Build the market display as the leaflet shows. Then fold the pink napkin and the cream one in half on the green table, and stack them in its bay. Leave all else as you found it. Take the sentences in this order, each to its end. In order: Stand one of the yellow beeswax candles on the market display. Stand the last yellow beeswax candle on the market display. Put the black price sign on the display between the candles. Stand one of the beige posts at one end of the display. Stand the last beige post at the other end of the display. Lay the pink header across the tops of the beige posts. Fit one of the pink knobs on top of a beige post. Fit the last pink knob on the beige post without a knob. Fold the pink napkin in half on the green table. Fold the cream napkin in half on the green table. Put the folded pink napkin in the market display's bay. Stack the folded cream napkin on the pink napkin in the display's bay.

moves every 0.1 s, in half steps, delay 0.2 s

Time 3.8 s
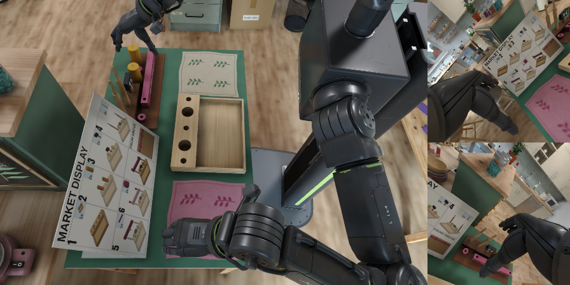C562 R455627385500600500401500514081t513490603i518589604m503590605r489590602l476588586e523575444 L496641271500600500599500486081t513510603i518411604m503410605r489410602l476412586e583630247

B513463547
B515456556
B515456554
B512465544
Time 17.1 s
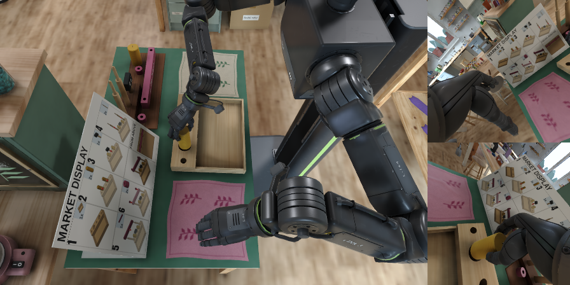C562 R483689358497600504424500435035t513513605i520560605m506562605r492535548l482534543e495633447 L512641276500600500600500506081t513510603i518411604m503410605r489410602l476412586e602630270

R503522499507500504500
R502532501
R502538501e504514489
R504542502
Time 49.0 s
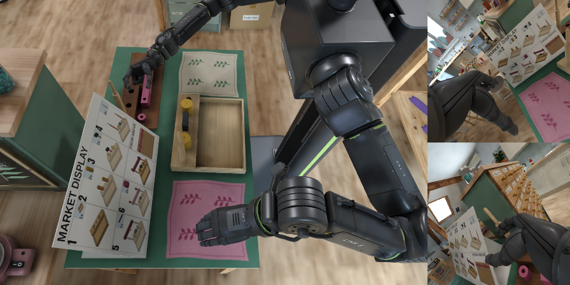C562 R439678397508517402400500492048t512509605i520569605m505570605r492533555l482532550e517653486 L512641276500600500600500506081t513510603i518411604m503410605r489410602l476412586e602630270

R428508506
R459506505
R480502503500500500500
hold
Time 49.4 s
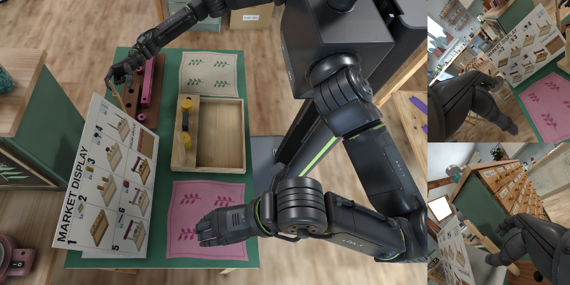C562 R426680398509518402400500491048t512509605i520569605m505570605r492533555l482532550e509652475 L512641276500600500600500506081t513510603i518411604m503410605r489410602l476412586e602630270

hold
hold
hold
R506500489t500502500i500498500m500497500
R509502480t500504500i500495500m500495500
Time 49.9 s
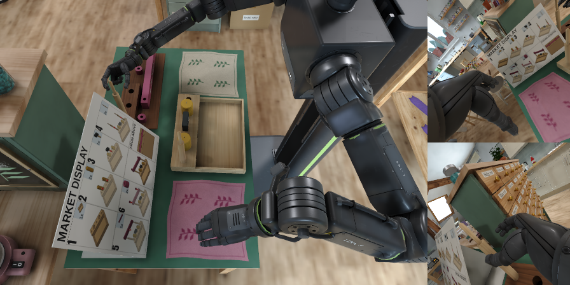C562 R425681398509517402400500491048t512509605i520569605m505570605r492533555l482532550e508651474 L512641276500600500600500506081t513510603i518411604m503410605r489410602l476412586e602630270

R510506465m500495500
R510508457t500504500i500495500m500495500
R508508456t500504500i500495500m500495500
R507506463t500504500i500495500m500495500
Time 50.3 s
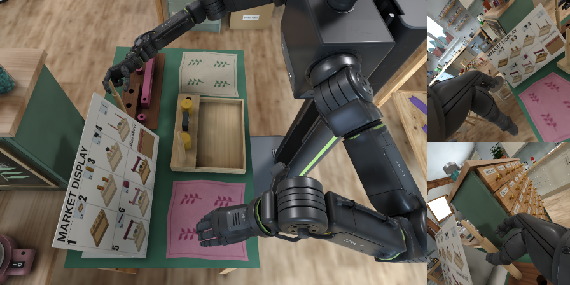C562 R426681394509517402400500491039t512513605i520565606m505565605r492533555l482532550e508652472 L512641276500600500600500506081t513510603i518411604m503410605r489410602l476412586e602630270

R505504475t500505500i500494500m500495500
Rt500505500i500494500m500495500
Rt500505500i500494500m500495500
R503498499t500505500i500494500m500495500
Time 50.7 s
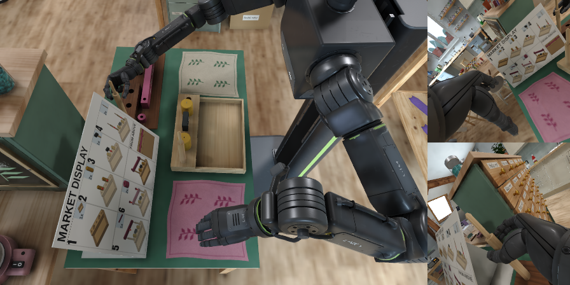C562 R427682389509517402400500491028t513518605i520558606m505558605r492533555l482532550e508654469 L512641276500600500600500506081t513510603i518411604m503410605r489410602l476412586e602630270

Rt500506500i500494500m500495500
Rt500506500i500494500m500495500
Rt500501500i500497500m500495500
Rt500505499i500497499m500498499
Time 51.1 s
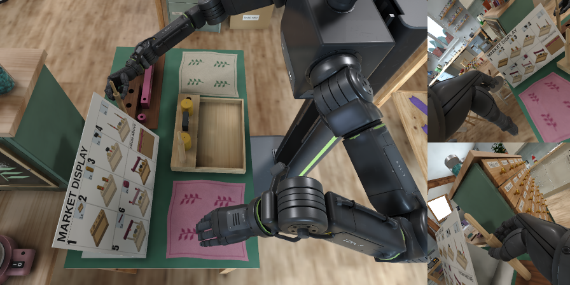C562 R427682389509517402400500491017t512522605i520552606m505553606r492533555l482532550e508654469 L512641276500600500600500506081t513510603i518411604m503410605r489410602l476412586e602630270

Rt501514496i499494498m500495498r500501499l500501499
R501496503t502522492i498491496m500493496r500500497l501500498
R501482503t503524492i498489496m500491496
R504464502t503523492i498488496m499490495r500500498l501500498
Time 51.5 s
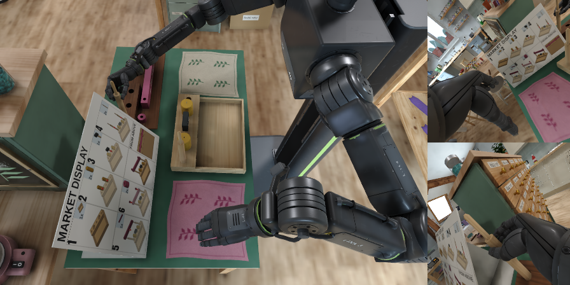C562 R427682389509517402400500491015t512524605i520551606m505552606r492534554l482533549e508654469 L512641276500600500600500506081t513510603i518411604m503410605r489410602l476412586e602630270

R505444503m499489495r500500498l501500498
R513434505i498487495r500500498
R533446514500498500500r500500498l500500498
R556464524500496500500
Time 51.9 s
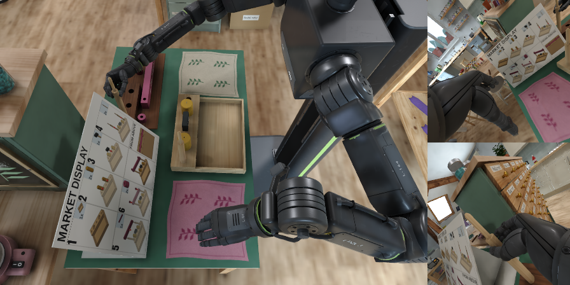C562 R427676389509517402400500491014t512524605i520551606m505552605r492533551l483533546e507650472 L512641276500600500600500506081t513510603i518411604m503410605r489410602l476412586e602630270

R577482531500494500500r500500498l500500498
R586490534
R588494535499494502500
R588494535499492502500i498488496r500501499l500501499
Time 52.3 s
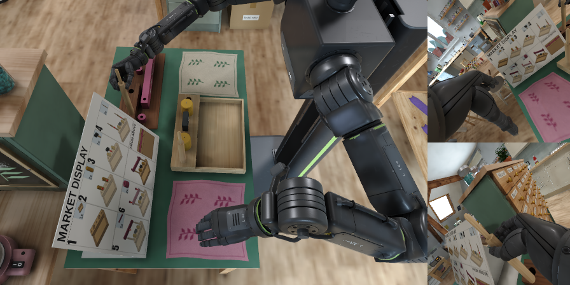C562 R436672392510518402401500489014t512524605i520550606m505552605r492533549l483533544e511648483 L512641276500600500600500506081t513510603i518411604m503410605r489410602l476412586e602630270

R588496535
R591496534498492499500
R591496534r499501499l500501500
R591496534498494499500
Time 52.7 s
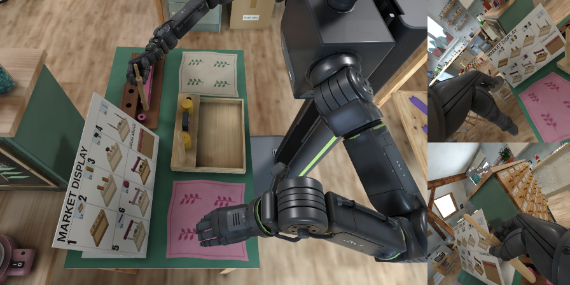C562 R450671397513518402401499487014t512524605i521550606m505552605r492534548l482534543e519648493 L512641276500600500600500506081t513510603i518411604m503410605r489410602l476412586e602630270

R590496536500494500500
R588494535499492502500
R588494535
R589496533497492501500
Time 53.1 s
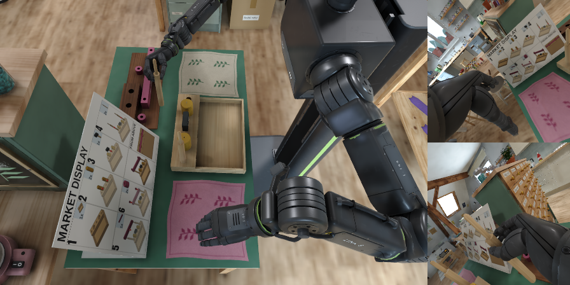C562 R463671402516518403401500484014t512524605i521550606m505552605r491535548l482534543e528647502 L512641276500600500600500506081t513510603i518411604m503410605r489410602l476412586e602630270

R589496533
R587496532500494500500
R576496528500494500500
R561496522
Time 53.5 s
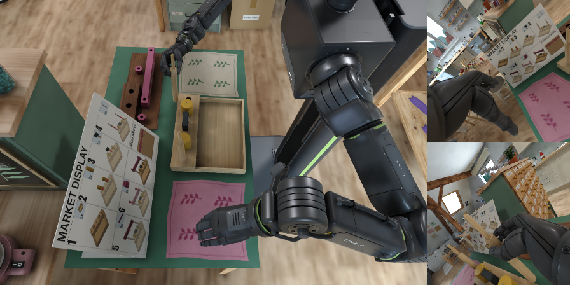C562 R477670407518517403402499481014t512524605i521550606m505552605r491535548l482534543e538646509 L512641276500600500600500506081t513510603i518411604m503410605r489410602l476412586e602630270

R540498515
hold
hold
hold
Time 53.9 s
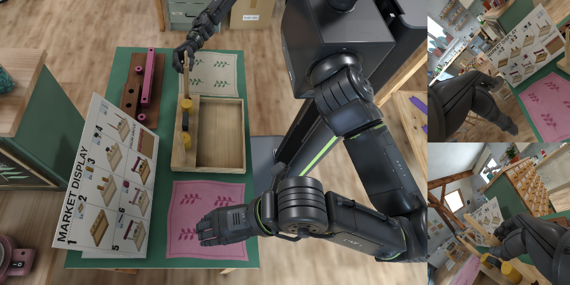C562 R484670410520517404402500479014t512524605i521550606m505552605r491535548l482534543e544645512 L512640277500600500600500506081t513510603i518411604m503410605r489410602l476412586e602630270

hold
R502506501499500497500
R499514502499500493500
R497524501
R497530501t504522492i497487495r500501499l500501499
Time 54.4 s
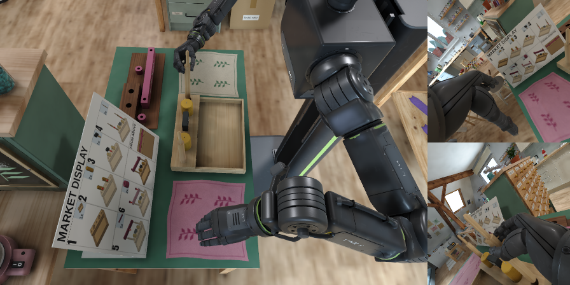C562 R485671410521517404402501479014t512524605i521550606m505552605r491535548l482534543e544645512 L512641277500600500600500506081t513510603i518411604m503410605r489410602l476412586e602630270

R500536500
R502538501
R502540501
R502538501501502498500
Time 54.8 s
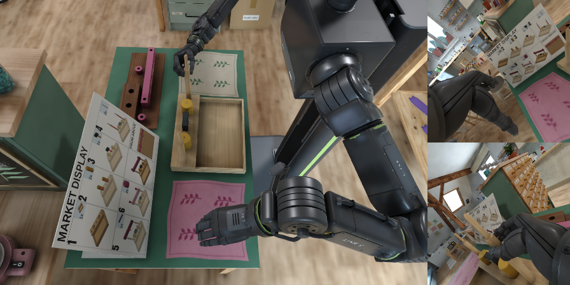C562 R484676410521516404402503479014t513524605i520550606m505551605r491536547l482535543e544647511 L512641276500600500600500506081t513510603i518411604m503410605r489410602l476412586e602630270

R502532501
R502524501
R502514501500500500500
hold
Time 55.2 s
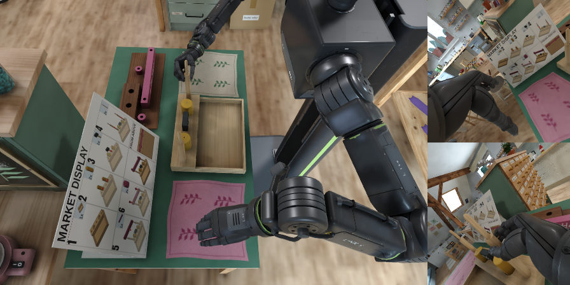C562 R484681410521516403402503480014t513524605i520550606m505552605r491536547l482535542e544650509 L512641276500600500600500506081t513510603i518411604m503410605r489410602l476412586e602630270

hold
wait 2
R503498504t502512497i499493498m500495498
Rt501500500i500499500m500499500
Rt500499500i500501500m500501500
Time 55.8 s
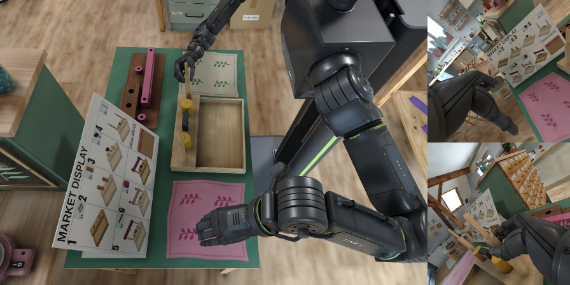C562 R484682410521516404402503480014t513524605i520550606m505552605r491536547l482535542e544651509 L512641276500600500600500506081t513510603i518411604m503410605r489410602l476412586e602630270

R502498505t500499500i500502500m500502500
R498496520t500499500i500503500m500502500
R491494536502502501500t500498500i500503500m500503500
R479498550512502502500t500493499i499510499m500508499r500500502l500499503
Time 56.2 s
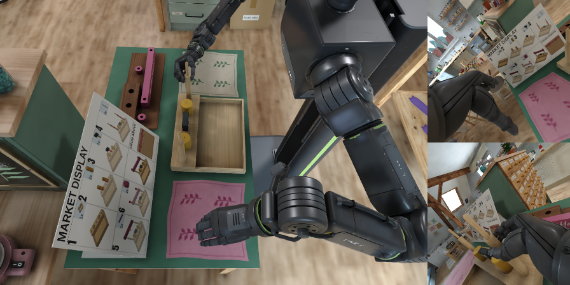C562 R484682411521516404402503480019t513522605i521552606m505554606r491536547l482535542e545650509 L512641276500600500600500506081t513510603i518411604m503410605r489410602l476412586e602630270

R470502554523502504500t500489499i499514499m500513499r500499503
R459510550536504506500t500486500i499516500m500515500r500498506l501498505
R452518542545504506500t500491500i500511500l500499503
R450522534551506507500r500500503l500500502
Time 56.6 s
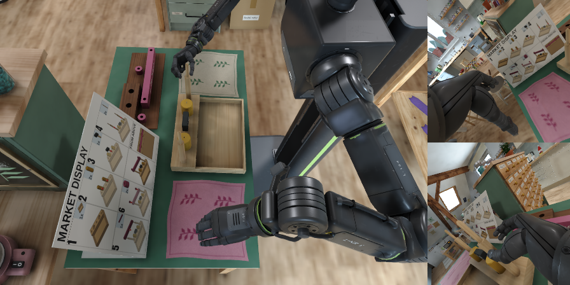C562 R481682417520523405402504481037t513514604i520564605m505564605r492535549l482534545e543644512 L512640277500600500600500506081t513510603i518411604m503410605r489410602l476412586e602630270

R449522531553506506500r500500502l500500501
R447522530555506507500r500500502l500500501
R446522532554506509500l500500501
R446524532554506509500l500500501
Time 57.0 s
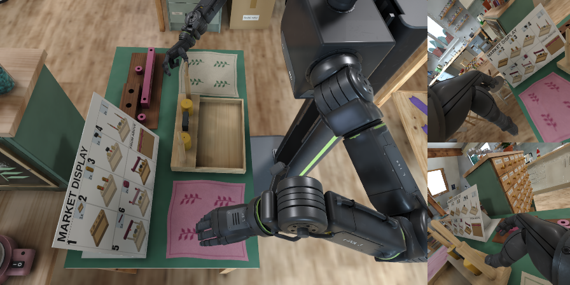C562 R473686422517547413401505484052t513507604i520572606m505571605r492534554l482534548e534632512 L512641277500600500600500506081t513510603i518411604m503410605r489410602l476412586e602630270

R447524535555506507500r500500501e417390452
R447524535555506507500e421396441
R447526535558506507500l501500501e426406435
R448526533557506508500e430420428
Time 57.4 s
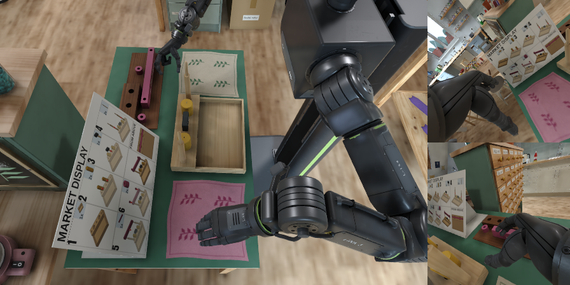C562 R465691427512569428401505489052t513507604i520572606m505571605r492534555l481534549e522616506 L512641277500600500600500506081t513510603i518411604m503410605r489410602l476412586e602630270

R447526530557506508500e436440426
R449528527555504507500l500499500e444460431
R449528527556504506500e449472431
R450528525556504506500e452488433
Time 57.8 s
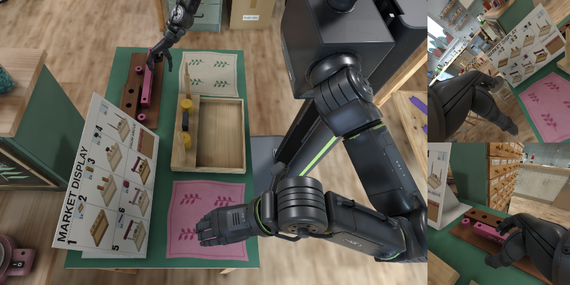C562 R456695433506587451400504493052t513507604i520572606m505571605r492534556l482534550e512606496 L512640276500600500600500506081t513510603i518411604m503410605r489410602l476412586e602630270

R451528523554506505500e455494432
R451528523553506506500e459502434
R454528521549506506500e463512439
R464522517540504506500e471518452
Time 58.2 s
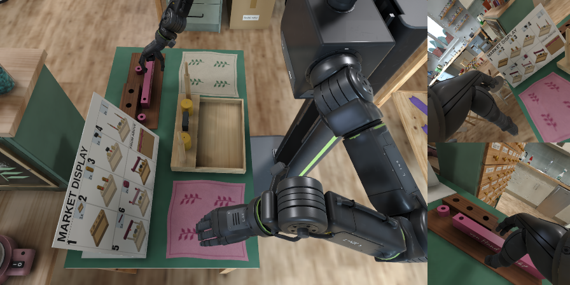C562 R448700437503597478400502497052t513507604i520572606m505571605r492534556l482533550e505604486 L512641276500600500600500506081t513510603i518411604m503410605r489410602l476412586e602630270

R475516512528502504500
hold
R495504504508500502500
hold
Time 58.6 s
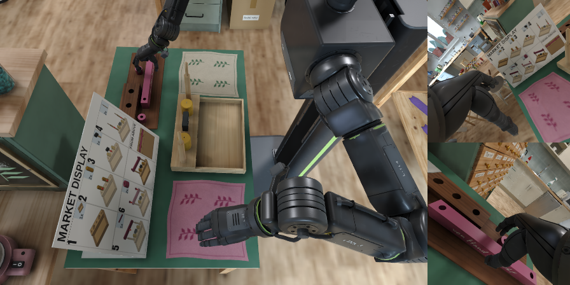C562 R442704440500600498400500499052t513507604i520572606m505571605r492534556l482533550e502606480 L512641276500600500600500506081t513510603i518411604m503410605r489410602l476412586e602630270

hold
hold
hold
R502510501t500505500i500496500m500495500
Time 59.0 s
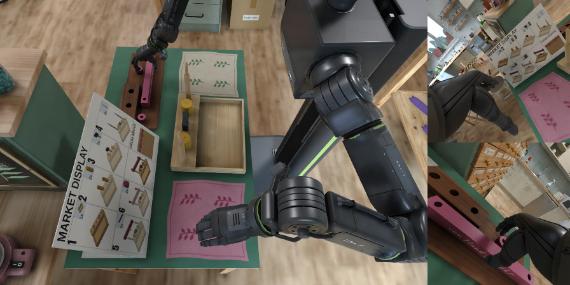C562 R441704441500600500400500499052t513507604i520572606m505571605r492534556l482533550e501607479 L512641276500600500600500506081t513510603i518411604m503410605r489410602l476412586e602630270

R504524502498500499500e501530507
R504538502t500505500i500496500m500495500e500550509
R504546502t500504500i500495500m500495500e501558514
R504544502t500504500i500495500m500495500e505558512
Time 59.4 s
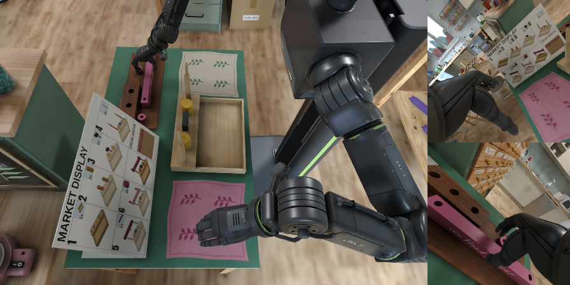C562 R441706441500600500400500499044t513511604i520569606m505567605r492534556l482533550e501610480 L512641276500600500600500506081t513510603i518411604m503410605r489410602l476412586e602630270

R503538504t500504500i500495500m500495500e506546510
R503524504t500504500i500494500m500495500
Rt500504500i500494500m500495500
R502504501t500504500i500494500m500495500
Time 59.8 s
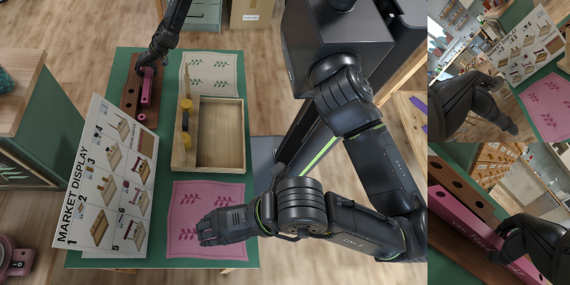C562 R441713441500600500400500499034t513515604i520563606m505561605r492534556l482533550e502617481 L512640276500600500600500506081t513510603i518411604m503410605r489410602l476412586e602630270

Rt500504500i500494500m500495500
Rt500504500i500494500m500494500
Rt500504500i500494500m500500499
Rt500504499i500498499m500498499
